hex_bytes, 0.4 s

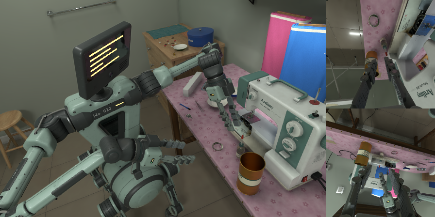R -2 513 434, 77 54 33, -39 0 92, 55. L 184 516 547, 28 89 -36, 78 0 62, 24. Camera 1445, -8 60 80, 99 14 0

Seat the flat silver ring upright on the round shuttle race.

80080080080080080087680C7EA8088338147E5CA9
